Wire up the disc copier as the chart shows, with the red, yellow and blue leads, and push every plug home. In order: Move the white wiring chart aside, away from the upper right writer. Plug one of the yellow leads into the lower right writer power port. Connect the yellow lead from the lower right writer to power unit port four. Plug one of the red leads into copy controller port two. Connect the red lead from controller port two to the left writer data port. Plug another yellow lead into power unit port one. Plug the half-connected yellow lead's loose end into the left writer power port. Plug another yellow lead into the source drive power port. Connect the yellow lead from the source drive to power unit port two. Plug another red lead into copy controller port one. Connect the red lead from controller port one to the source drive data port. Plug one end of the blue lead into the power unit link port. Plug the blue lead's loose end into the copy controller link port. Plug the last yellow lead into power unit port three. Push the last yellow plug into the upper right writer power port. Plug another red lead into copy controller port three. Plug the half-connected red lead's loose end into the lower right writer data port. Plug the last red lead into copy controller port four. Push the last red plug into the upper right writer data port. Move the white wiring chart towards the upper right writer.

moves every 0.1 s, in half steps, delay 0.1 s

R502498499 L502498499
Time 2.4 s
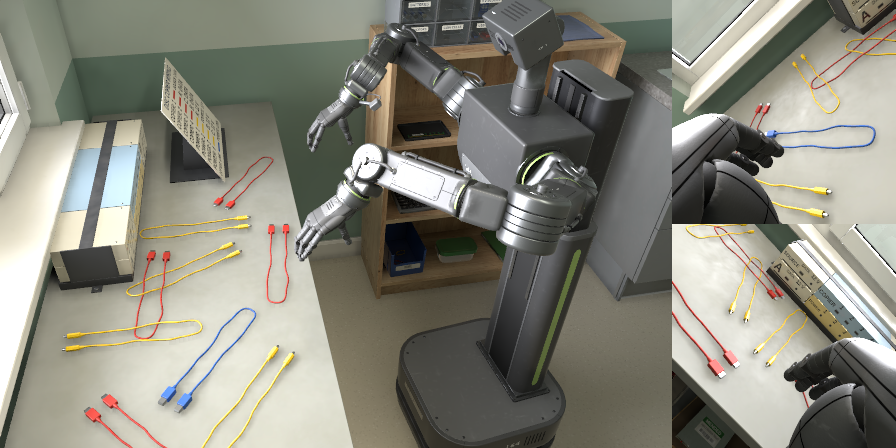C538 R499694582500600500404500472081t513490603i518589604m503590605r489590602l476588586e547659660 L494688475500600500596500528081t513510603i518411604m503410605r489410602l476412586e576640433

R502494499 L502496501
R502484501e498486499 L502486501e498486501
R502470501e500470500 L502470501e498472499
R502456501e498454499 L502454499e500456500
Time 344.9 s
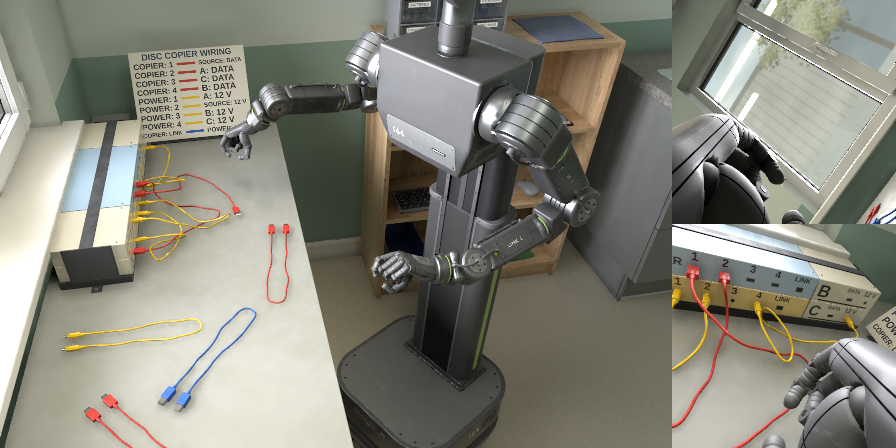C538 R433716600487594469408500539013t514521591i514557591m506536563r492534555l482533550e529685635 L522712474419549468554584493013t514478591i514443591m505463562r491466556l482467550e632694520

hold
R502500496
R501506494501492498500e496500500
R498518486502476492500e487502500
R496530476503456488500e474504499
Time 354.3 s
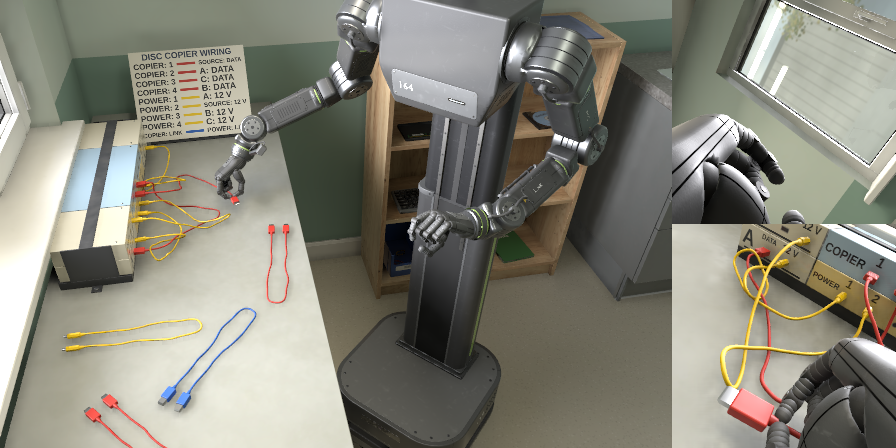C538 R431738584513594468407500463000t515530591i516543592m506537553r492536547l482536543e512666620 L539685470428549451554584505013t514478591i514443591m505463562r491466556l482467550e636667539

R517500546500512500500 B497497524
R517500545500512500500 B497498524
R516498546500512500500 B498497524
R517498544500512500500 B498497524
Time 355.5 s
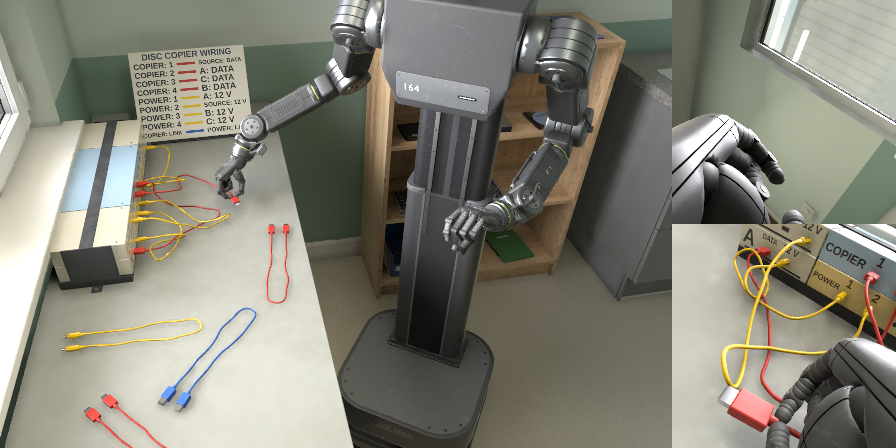C538 R431738584513594468407500463000t515530591i516543592m506538553r492536547l482536543e510661618 L555685470440549437552584516013t514478591i514443591m505463562r491466556l482467550e636667557

R512498529500508500500 B499498516
R510498528500508500500 B499498515
R510498525500506500500 B498498514
R508500524500506500500 B498499513
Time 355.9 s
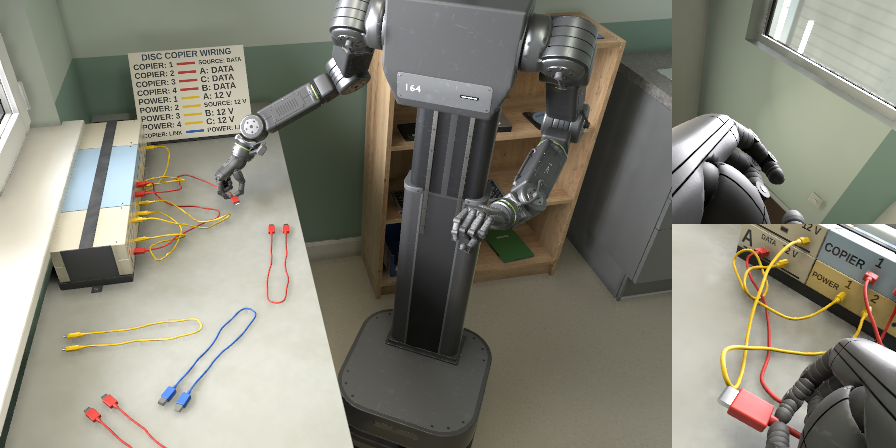C538 R431738584512594468407500463000t515530591i516543592m506538553r492536547l482536543e510661617 L559685470443549434551584519013t514478591i514443591m505463562r491466556l482467550e635667562

R508500521 B499499511
R508500517500504500500 B499499509
R507498512500504500500 B499499508
R505500511503504500500 B500499507
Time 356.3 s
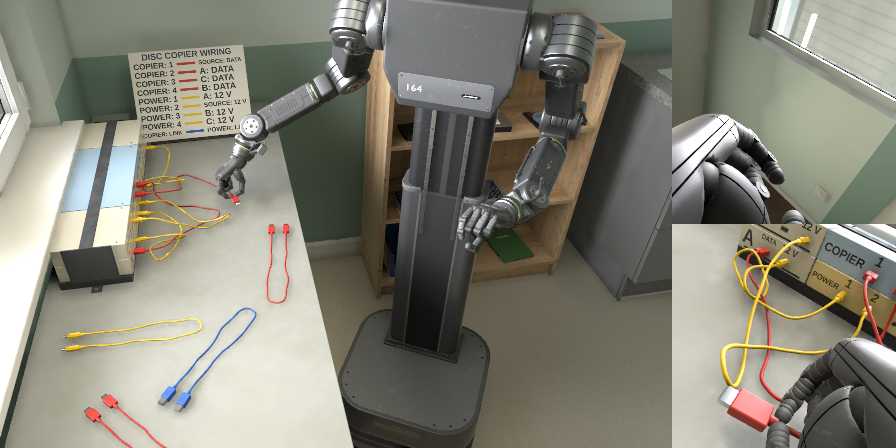C538 R431738584513594468407500463000t515530591i516543592m506538553r492536547l482536543e510660616 L562685471446549432551584521013t514478591i514443591m505463562r491466556l482467550e635667565

R503498508 B500499505
R502500503500502500500
R501498502
hold
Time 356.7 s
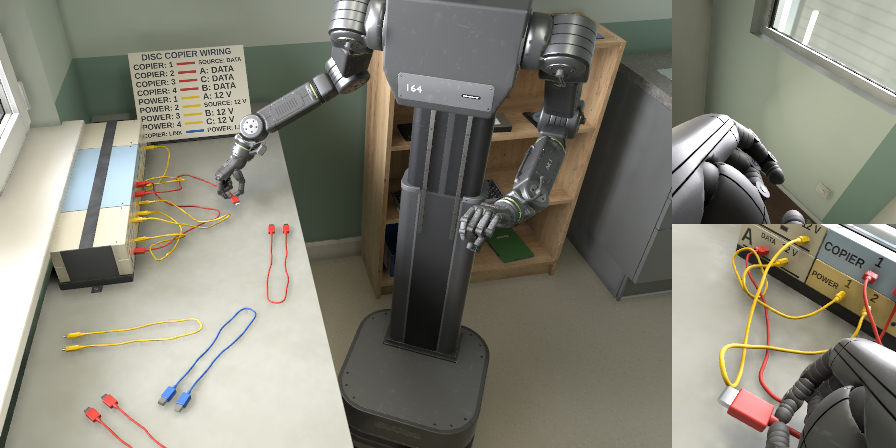C538 R431738584513594468407500463000t515530591i516543592m506538553r492536547l482536543e510660616 L562685471446549432550584521013t514478591i514443591m505463562r491466556l482467550e635667566

hold
R502500499
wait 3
E494501
E473502
E442505
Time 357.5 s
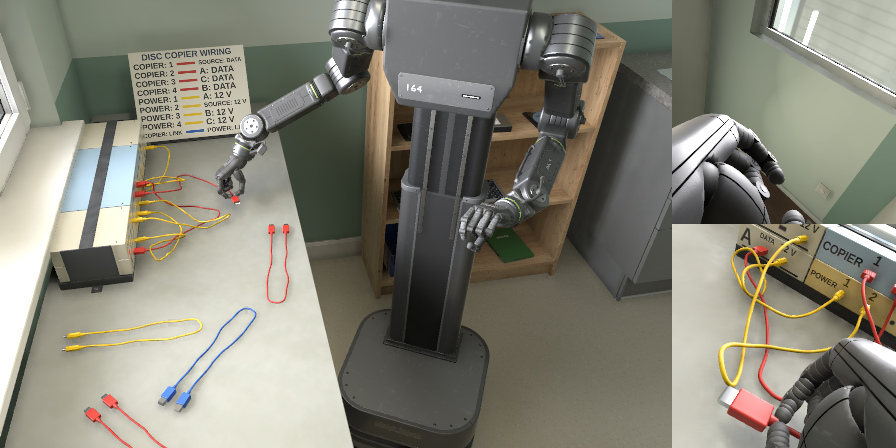C538 R431738584512594468407500464000t515530591i516543592m506537553r492536547l482536543e510660616 L562685471446549432550584521013t514478591i514443591m505463562r491466556l482467550e635667566

E408508
E382511
E367512
E367512
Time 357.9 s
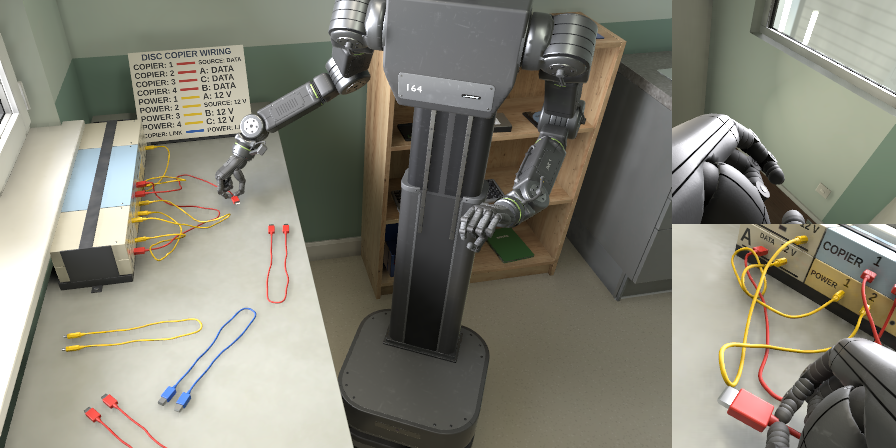C538 R431738584512594468407500464000t515530591i516543592m506538553r492536547l482536543e510660616 L562685471446549432550584521013t514478591i514443591m505463562r491466556l482467550e635667566

E382511
E409508
E445505
hold
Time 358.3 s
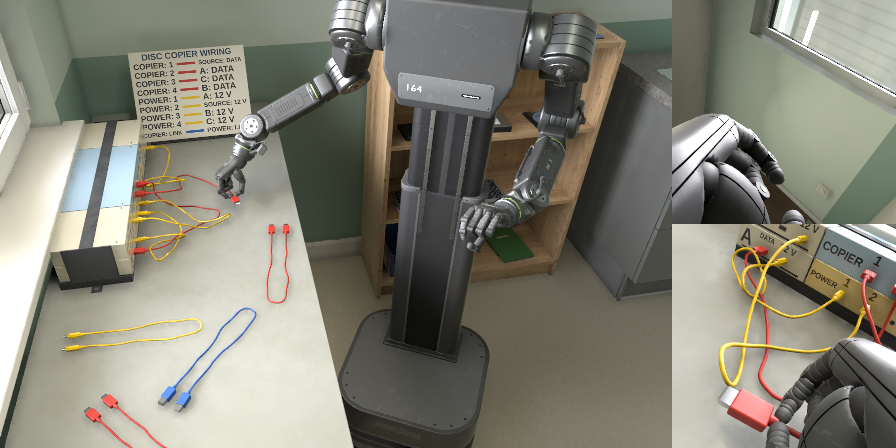C538 R431738584512594468407500464000t515530591i516543592m506537553r492536547l482536543e510660616 L562685471446549432550584521013t514478591i514443591m505463562r491466556l482467550e635667566

hold
hold
hold
hold
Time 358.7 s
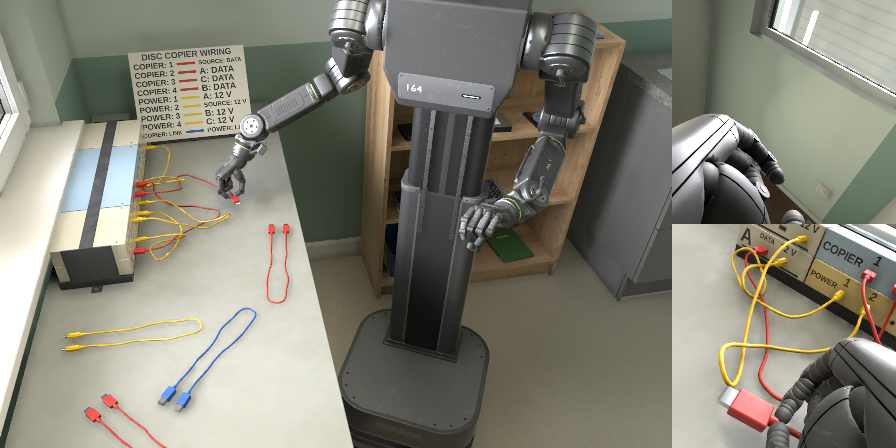C538 R431738584512594468407500464000t515530591i516543592m506537553r492536547l482536543e510660616 L562685471446549432550584521013t514478591i514443591m505463562r491466556l482467550e635667566

hold
R498490494500508500500
R494480488500518500500
R488474476502528500500
R482470464500536500500
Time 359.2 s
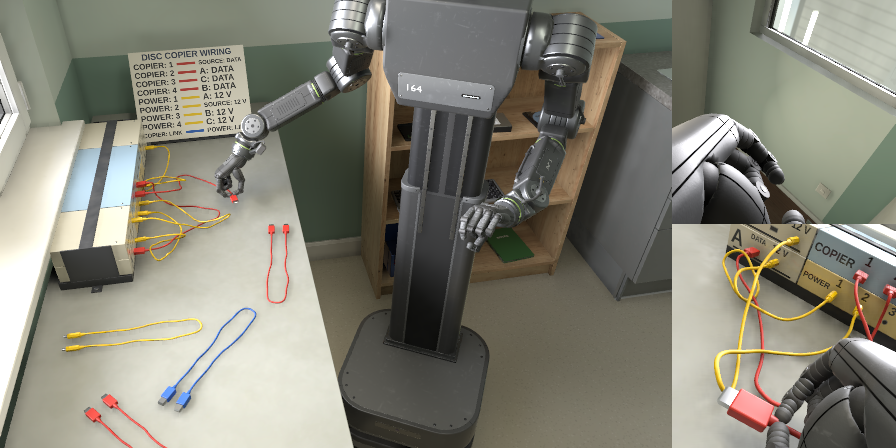C538 R430736583510594467405500470000t515530591i516543592m506537553r492536547l482536543e511659617 L562685471446549432550584521013t514478591i514443591m505463562r491466556l482467550e635667566

R478470456500540500500t501511494i502490493
R474472454500542502500t502513493i503488492
R472476454502544502500t502515492i503487490
R472480454502544500500t502516490i503485488
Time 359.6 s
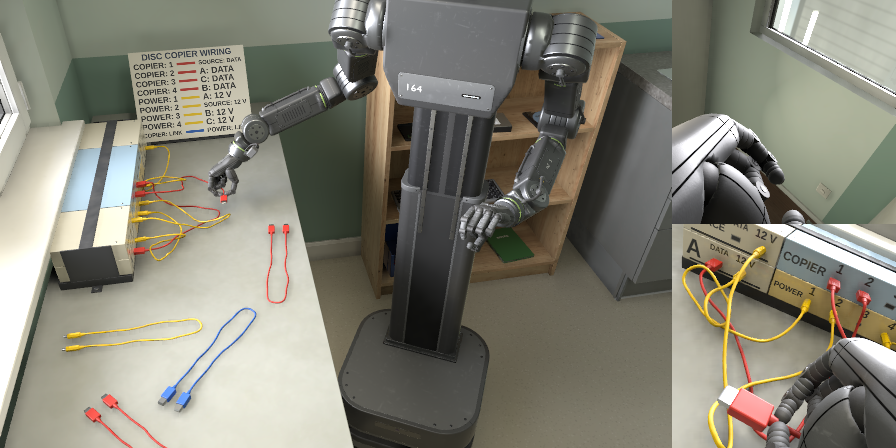C538 R426731576502594466400500494000t515530591i516543592m506538553r492536547l482536543e515663613 L562685471446549432550584521013t514478591i514443591m505463562r491466556l482467550e635667566

R472482454502544500500t502518489i504484487
R472484454502544500500t502518488e508556406
R472486452502544500500e498544414
R472486452502544500500e488536422
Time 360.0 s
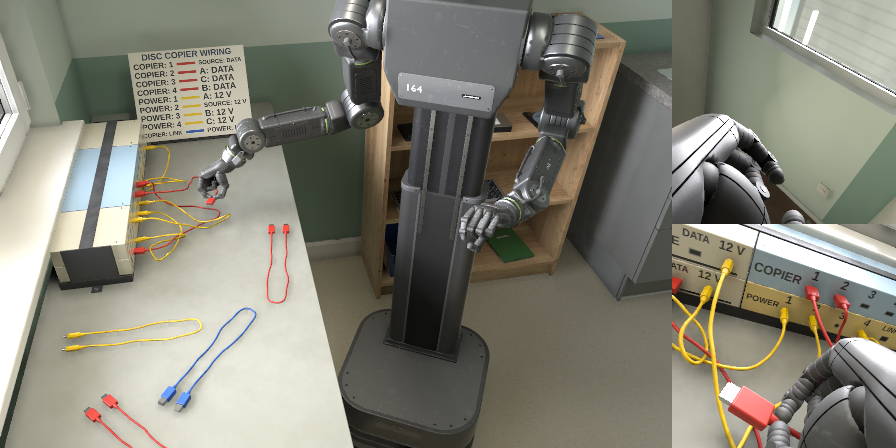C538 R420727568493594467402500522000t515531591i516543592m506538553r492536547l482536543e519674596 L562685471446549432550584521013t514478591i514443591m505463562r491466556l482467550e635667566

R470486452502544500500e482532426
R470488452502542500500e474528428
R470490452502542500500e468522432
R470490452502542500500e464518434
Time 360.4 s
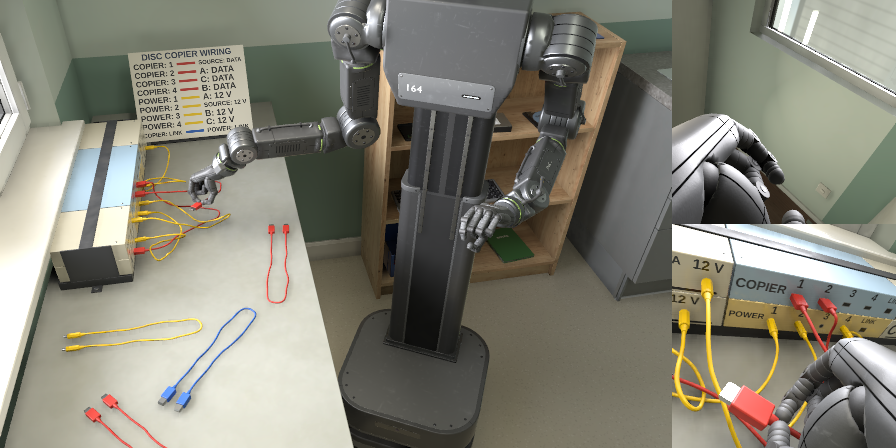C538 R415725559484594471412500548000t515531591i516543592m506538553r492536547l482536543e516681583 L562685471446549432550584521013t514478591i514443591m505463562r491466556l482467550e635667566

R470490452502542500500e458514436
R468490452500542500500e456512426
R466492454502544500500t502516490i504485488e456508416
R466494454502544500500t502518489i504483487e454502408
